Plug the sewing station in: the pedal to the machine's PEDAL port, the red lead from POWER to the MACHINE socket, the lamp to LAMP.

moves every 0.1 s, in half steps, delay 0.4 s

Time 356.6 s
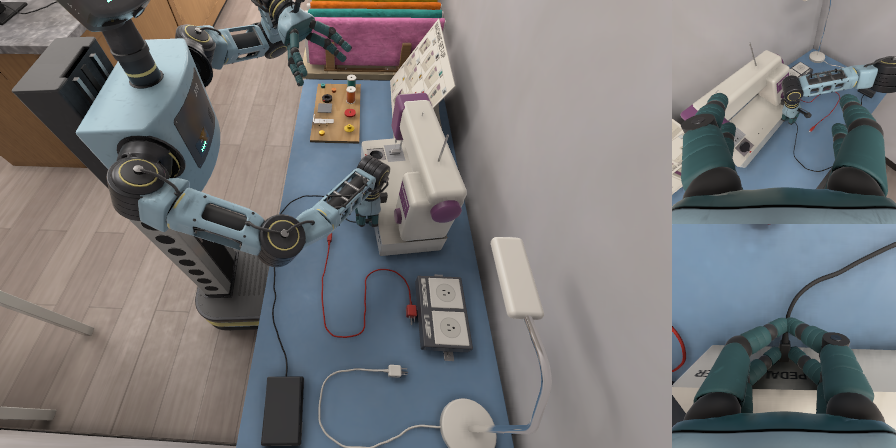C558 R520707386497600499485500599000t519498630i519507631m481512631r481490631e471642330 L491605427560550437427502432112t519566631i519434631m481434631r481566631e447634512

hold
R497502499
R497500499
R496500500
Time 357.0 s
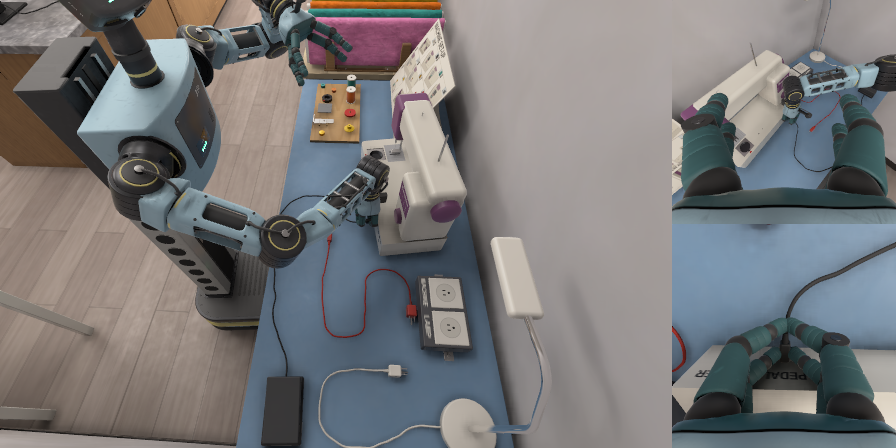C558 R520707385497600500485500599000t519498630i519507631m481512631r481490631e471642330 L492605427560550437427502432112t519566631i519434631m481434631r481566631e447634512

hold
hold
hold
R497502499t500530476i500456458m500456462r500543461
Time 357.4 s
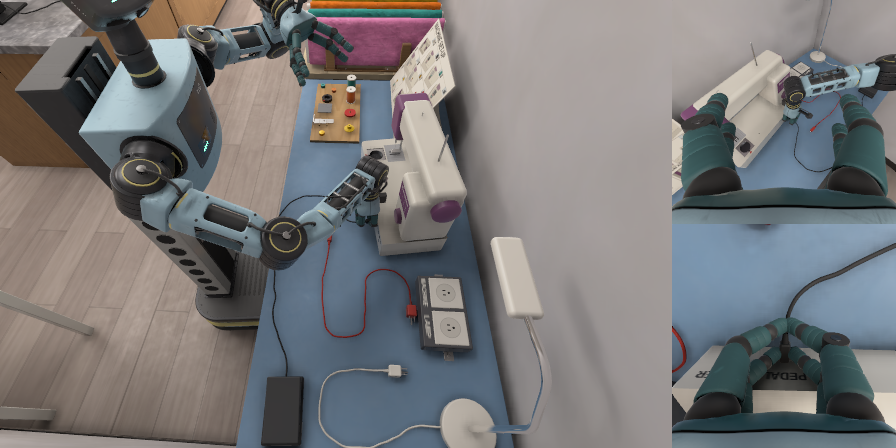C558 R520707385498600500485500599000t519498630i519507631m481512631r481490631e471642329 L492605428560550437427502432112t519566631i519434631m481434631r481566631e447634512

Rt500508492i500477483m500476485r500523485
R497500499t500480500i500512498m500508499r500490499
R497496499t500472501i500526500m500521500r500477500
R490480498499498498500t500467502i500531501m500525501r500475501
R482462496502492495500t500481501i500523501r500480501
R469446489503482485500t500493500i500509500m500508500r500492500
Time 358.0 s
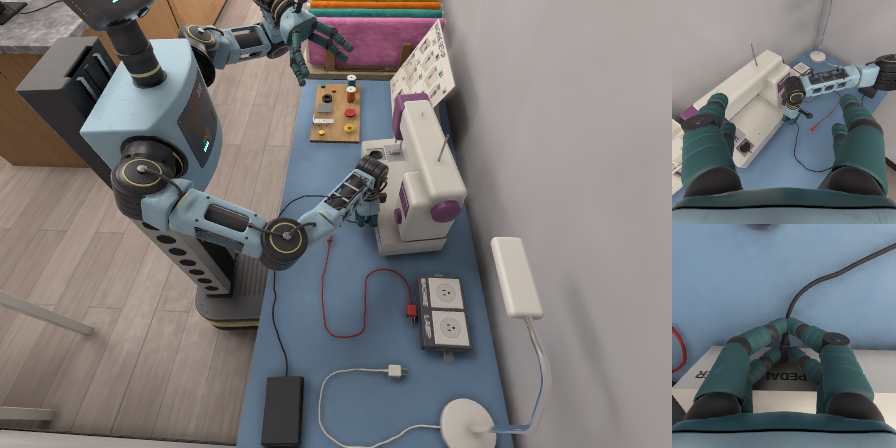C558 R519707385498600500485500599000t519498630i519507631m481512631r481490631e471642328 L492605428560550437427502432112t519566631i519434631m481434631r481566631e447634512

R458442484506470472500m500501500r500499500
R450456479508458460500
R446474474509452452500t500501500
R444488471506446452500i500499500
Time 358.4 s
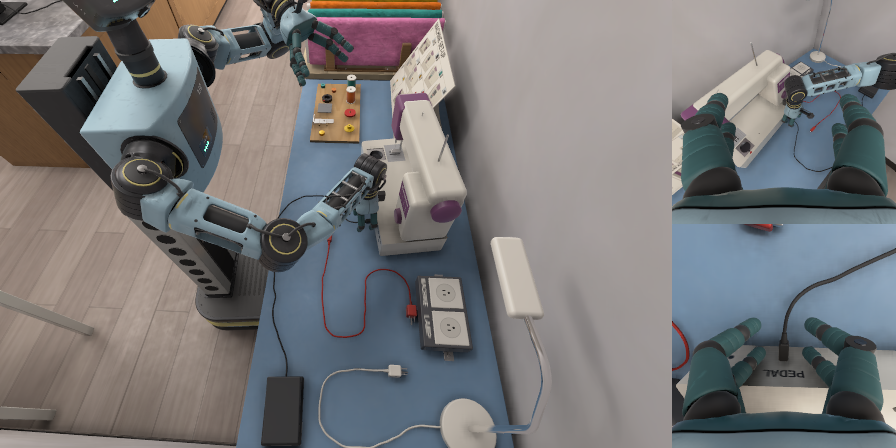C558 R518704385499600500484500599050t519466631i519532631m481532631r481468631e471641326 L492605428560550437427502432112t519566631i519434631m481434631r481566631e447634512

R441492470501444454500
R437496470493440461500
R434498469484436465500
R435504467477434474500
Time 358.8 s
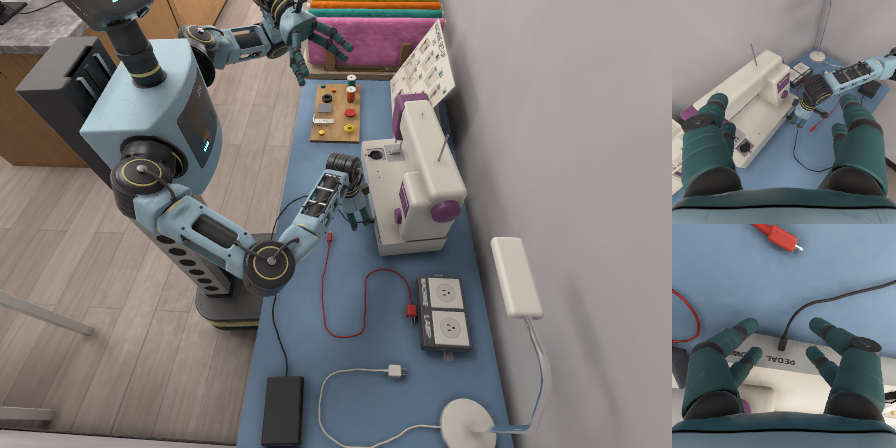C558 R511696382520598506463503593052t519466631i519534631m481534631r481466631e465639311 L492605428560550437427502432112t519566631i519434631m481434631r481566631e447634512

R438510467473434478500
R440514468472438481500
R441516470472440481500
R448514473474448480500
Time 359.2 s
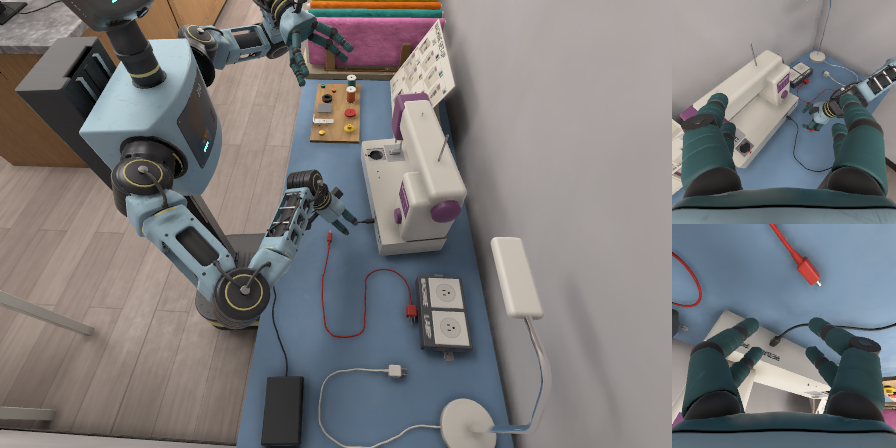C558 R501695377541590514434519573051t519466631i519533631m481534631r481466631e455637297 L492605427560550437427502432112t519566631i519434631m481434631r481566631e447634512

R454512477479454482500
R466508482483466484500
R473506487487474489500
R485504492
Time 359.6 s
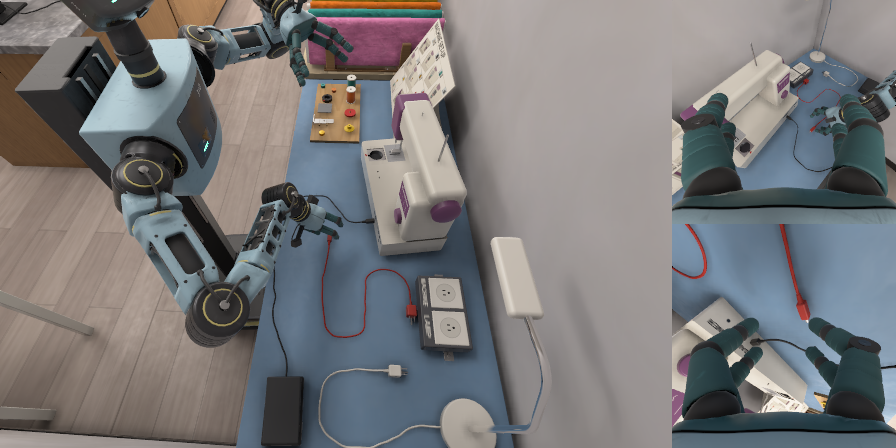C558 R491697372547587517416538539051t519467631i519533631m481534631r481466631e447635290 L492605427560550437427502432112t519566631i519434631m481434631r481566631e447634512

hold
R497502499499498498500
R500502500
hold
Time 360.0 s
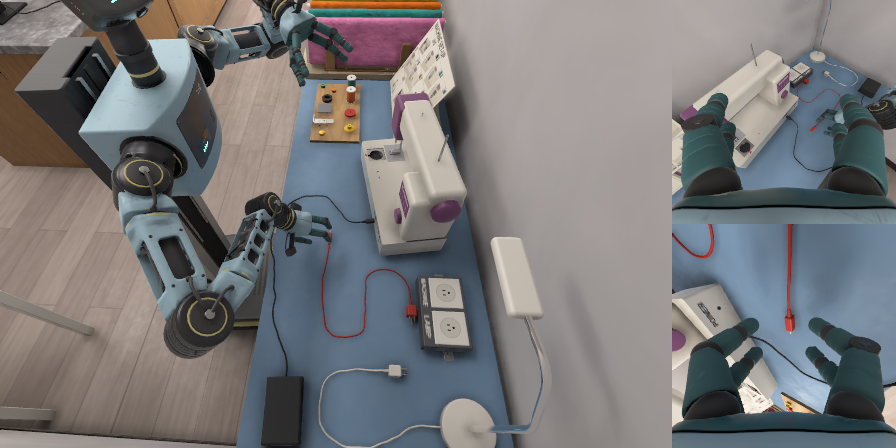C558 R484699368552584519414550513051t519467631i519533631m481533631r481466631e442633286 L492605427560550437427502432112t519566631i519434631m481434631r481566631e447634512

hold
hold
R505504502495500512500t500505500i500495500m500495500r500505500
R516510505491500525500e542490523
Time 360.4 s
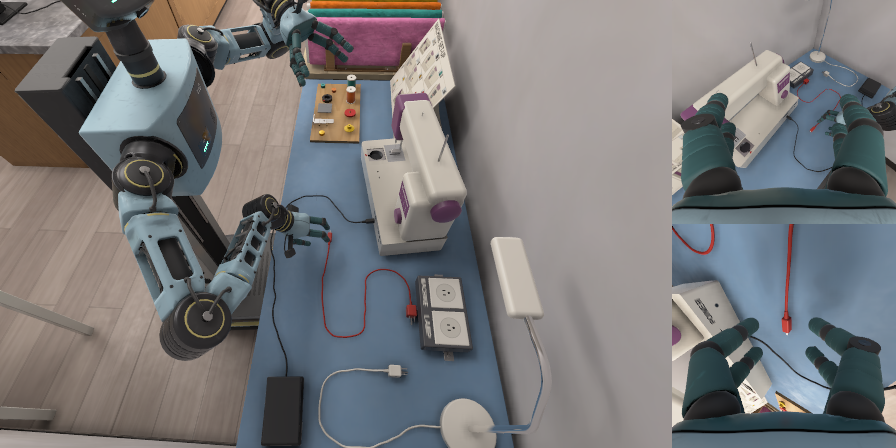C558 R484700368552583519415551510051t519467631i519533631m481533631r481466631e441633285 L492605427560550437427502432112t519566631i519434631m481434631r481566631e447634512

R527518508486502541500t500505500m500495500r500505500
R535522511481502551500t500505500i500495500m500495500r500505500
R534526514480500556500t500505500i500495500m500495500r500505500
R532528513481500553500t500505500m500495500r500505500
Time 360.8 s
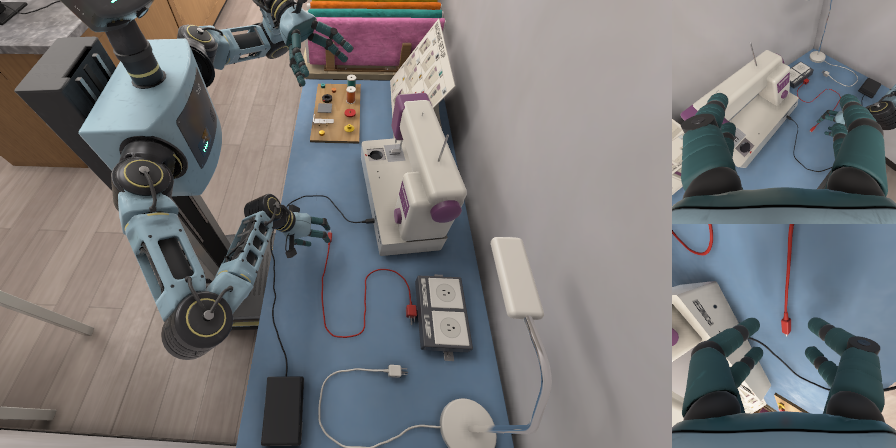C558 R484700368549585518413548509047t519469631i519532631m481532631r481468631e442633286 L492605427560550437427502432112t519566631i519434631m481434631r481566631e447634512

R523532510483500545500t500505500i500495500m500495500r500505500
R515538508487502536500t500505500i500495500m500495500r500505500
R507538505492500523500t500505500m500495500r500505500
R501532502496500514500t500505500i500496500m500495500r500505500
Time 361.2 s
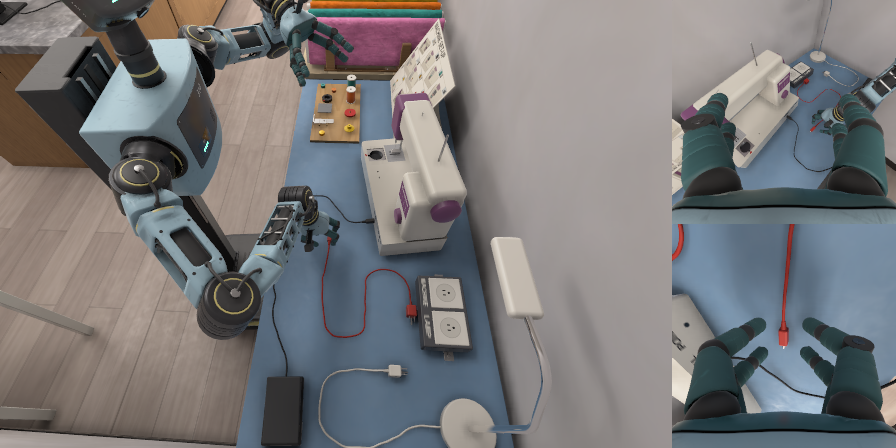C558 R490705369522597507402521506035t519475631i519526631m481526631r481474631e453632293 L493605427560550437427502432112t519566631i519434631m481434631r481566631e447634512

R499518498t500505500i500496500m500495500r500505500
Rt500505500i500496500m500495500r500505500
Rt500505500i500496500m500495500r500505500
Rt500505500i500496500m500495500r500505500
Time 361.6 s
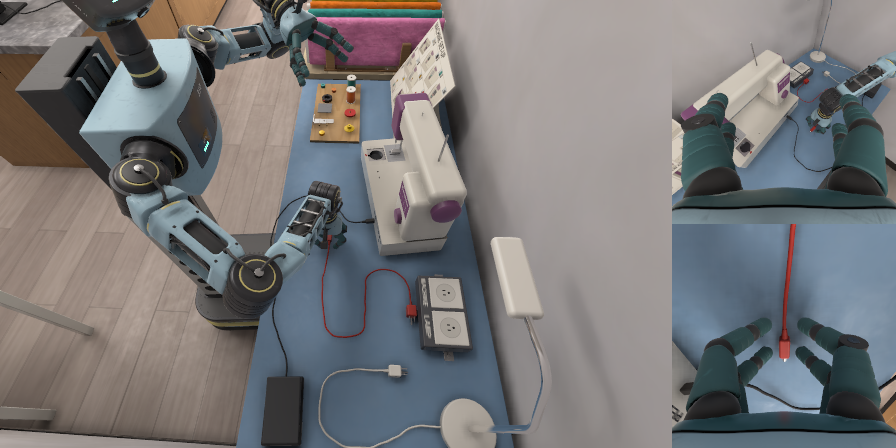C558 R492712371501600500400501505025t519481631i519521631m481521631r481479631e461634303 L492605427560550437427502432112t519566631i519434631m481434631r481566631e447634512

Rt500505500i500496500m500495500r500505500
R498500501t500505500i500496500m500495500r500505500
Rt500505500i500496500m500500499r500500499
Rt500505500i500496500m500500499r500500499
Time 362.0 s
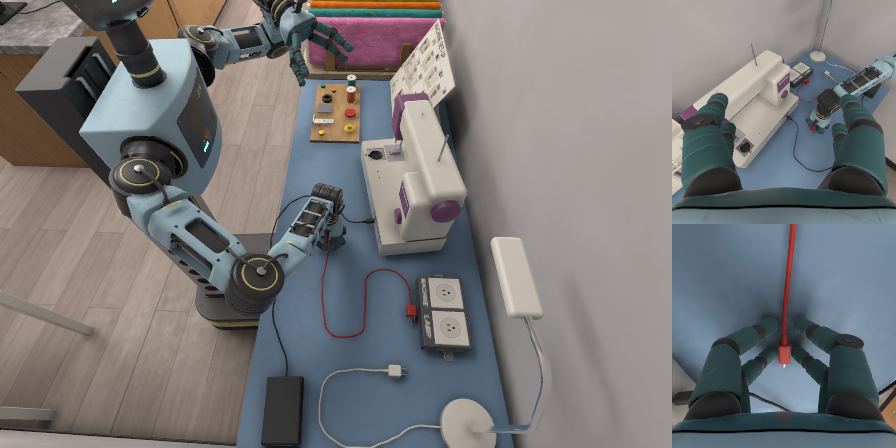C558 R492714370499600500400499505014t519487631i519517631m481515631r481485631e462635304 L492605427560550437427502432112t519566631i519434631m481434631r481566631e447634512

Rt500505500i500496500
Rt500505500i500501500
Rt500505500
Rt500508496i500488495m500488496r500512496
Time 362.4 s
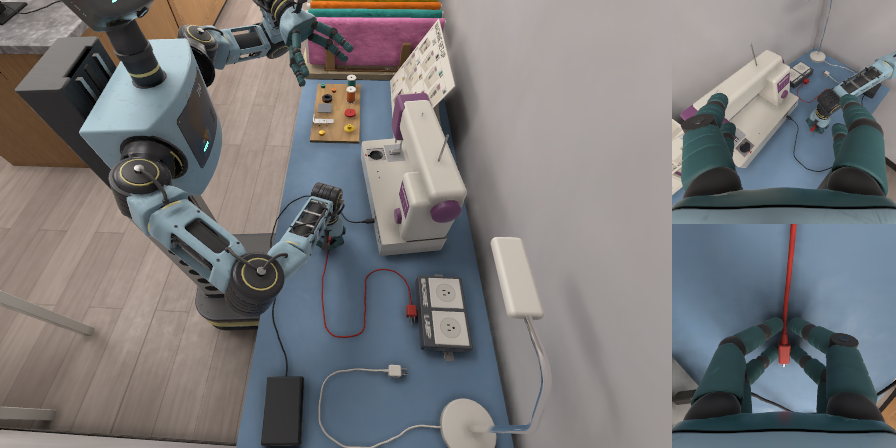C558 R492713371500600500400500505004t519492631i519513631m481514631r481486631e462635304 L492605427560550437427502432112t519566631i519434631m481434631r481566631e447634512

Rt500521486i500466479m500467481r500532481
Rt500531474i500452460m500454462r500546462
Rt500534470i500452453m500452455r500547456
Rt500533471i500453454r500546457
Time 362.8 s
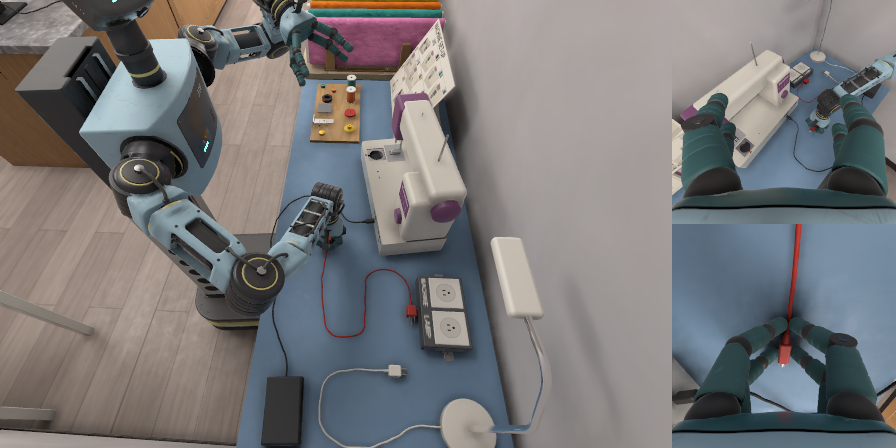C558 R492713371500600500400500505000t519497632i519513631m481515631r481486631e462635304 L492605427560550437427502432112t519566631i519434631m481434631r481566631e447634512

Rt500532472i500455455
R497496499500502500500t500532473i500455456
R499476498500506500500
R502456499501514497500
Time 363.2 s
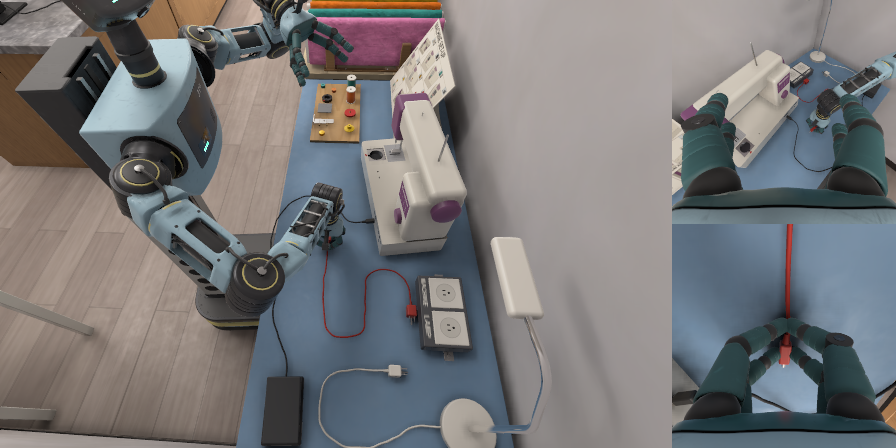C558 R492714371500600500400500505000t519498630i519508630m481512631r481490630e462636304 L492605427560550437427502432112t519566631i519434631m481434631r481566631e447634512

R512450496505530488500
R520458496510546481500
R530474493513560477500
R535484493515566476500
